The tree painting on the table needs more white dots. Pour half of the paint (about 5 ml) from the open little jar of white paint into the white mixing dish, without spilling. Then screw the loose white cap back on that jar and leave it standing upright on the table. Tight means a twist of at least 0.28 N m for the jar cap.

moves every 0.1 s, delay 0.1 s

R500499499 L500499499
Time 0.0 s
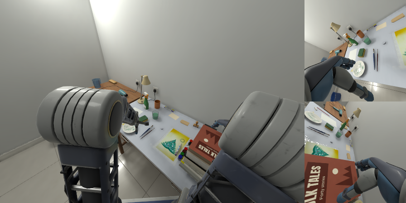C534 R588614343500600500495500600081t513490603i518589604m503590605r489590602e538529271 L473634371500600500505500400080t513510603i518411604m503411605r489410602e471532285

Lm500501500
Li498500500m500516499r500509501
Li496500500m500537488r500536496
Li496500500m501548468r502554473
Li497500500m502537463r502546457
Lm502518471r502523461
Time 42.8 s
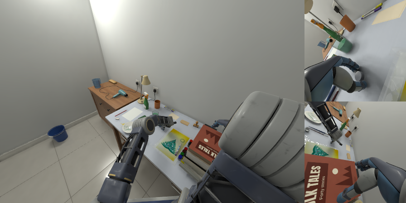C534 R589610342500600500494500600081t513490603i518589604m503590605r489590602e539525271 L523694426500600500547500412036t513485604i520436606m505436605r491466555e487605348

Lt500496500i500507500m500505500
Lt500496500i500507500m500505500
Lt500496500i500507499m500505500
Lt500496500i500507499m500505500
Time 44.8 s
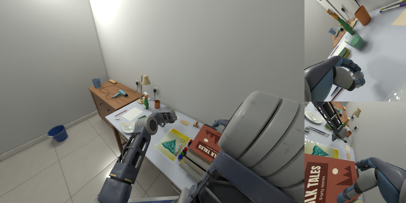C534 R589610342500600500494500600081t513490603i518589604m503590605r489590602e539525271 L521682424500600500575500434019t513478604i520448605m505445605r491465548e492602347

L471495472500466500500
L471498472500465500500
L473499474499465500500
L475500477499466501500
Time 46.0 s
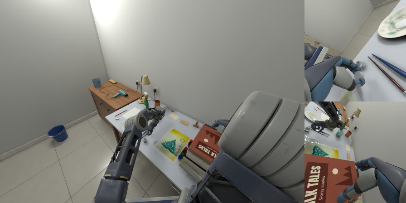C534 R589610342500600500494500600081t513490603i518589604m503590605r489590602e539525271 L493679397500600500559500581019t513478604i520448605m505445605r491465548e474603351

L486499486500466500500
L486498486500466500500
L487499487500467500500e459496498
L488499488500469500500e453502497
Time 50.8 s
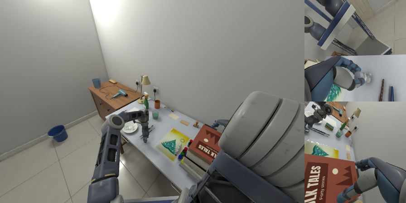C534 R589610342500600500494500600081t513490603i518589604m503590605r489590602e539525271 L483684388500600500477500597017t512477604i520448605m505445605r491464547e445604349

hold
L500500499
hold
hold
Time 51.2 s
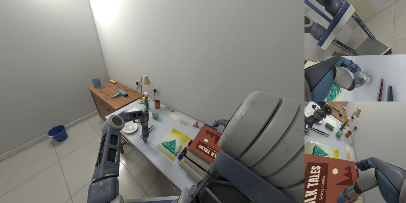C534 R589610342500600500494500600081t513490603i518589604m503590605r489590602e539525271 L483684388500600500477500597017t512477604i520448605m505445605r491464547e445605349

hold
L500500499
L500501499
L500502499
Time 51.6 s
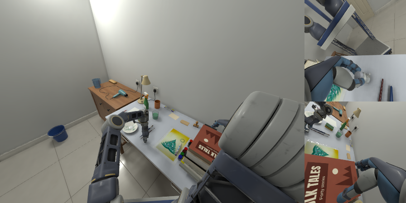C534 R589610342500600500494500600081t513490603i518589604m503590605r489590602e539525271 L483685388500600500477500597017t512477604i520448605m505445605r491464547e445605349

hold
L499501500
L499502500
L500502499
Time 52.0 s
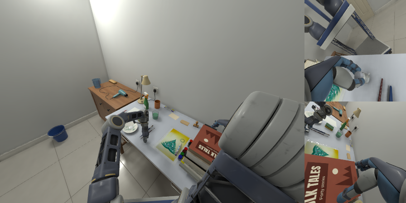C534 R589610342500600500494500600081t513490603i518589604m503590605r489590602e539525271 L483685388500600500477500597017t512477604i520449605m505445605r491464547e445606349

hold
hold
hold
Lt502480493
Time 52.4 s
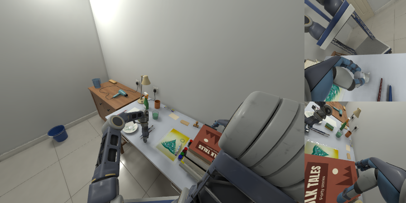C534 R589610342500600500494500600081t513490603i518589604m503590605r489590602e539525271 L483686388500600500477500597017t512477604i520449605m505445605r491464547e445606349

L500500499
hold
hold
hold
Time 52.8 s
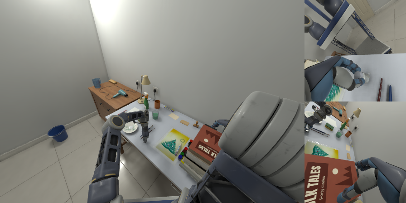C534 R589610342500600500494500600081t513490603i518589604m503590605r489590602e539525271 L483686388500600500477500597017t512477604i520449605m505445605r491464547e445606349

hold
L500501499500504500500
L499501499500516500500
L499501499500528500500
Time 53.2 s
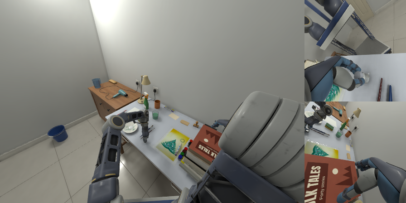C534 R589610342500600500494500600081t513490603i518589604m503590605r489590602e539525271 L483686388500600500480500598017t512477604i520449605m505445605r491464547e446606349

L500501500500536500500
L500502500500541500500
L501502500500544500500
L501501500500545500500
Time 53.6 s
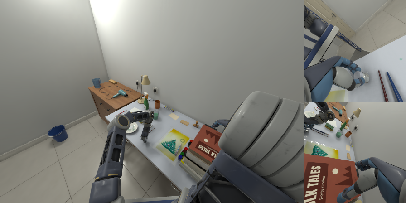C534 R589610342500600500494500600081t513490603i518589604m503590605r489590602e539525271 L483686388500600500530500595017t513477604i520449605m505445605r491464547e454605351

L501501500500544501500
L500502500500544501500
L501502500500544500500
L501501499500544500500
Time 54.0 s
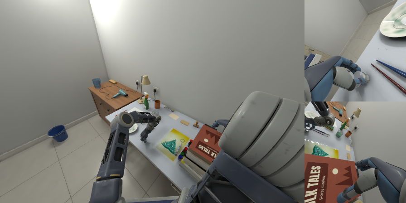C534 R589610342500600500494500600081t513490603i518589604m503590605r489590602e539525271 L483686389500600500583500556017t513477604i520449605m505445605r491464547e458599350

L501501499500544500500
L501502499500544500500
L501501499500542500500
L501501499500536500500
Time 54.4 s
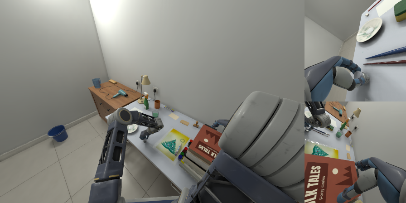C534 R589610342500600500494500600081t513490603i518589604m503590605r489590602e539525271 L483686389500600500600500494017t513477604i520449605m505445605r491464547e457590348

L501502499499527499500
L501502498499514499500
hold
L501501498500501500500
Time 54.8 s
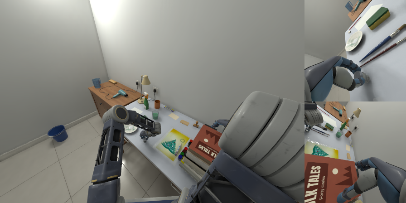C534 R589610343500600500494500600081t513490603i518589604m503590605r489590602e539525271 L484686389500600500590500456017t513477604i520448605m505445605r491464547e454585346

hold
L500502498
hold
hold
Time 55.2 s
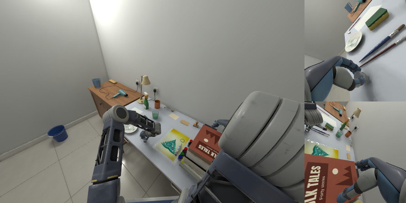C534 R589610342500600500494500600081t513490603i518589604m503590605r489590602e539525271 L484686389500600500589500455017t513477604i520448605m505445605r491464547e454585346

hold
hold
L500502498500501500500t500479493i498510497
L500503498500511500500t501474489i498513495m500513495
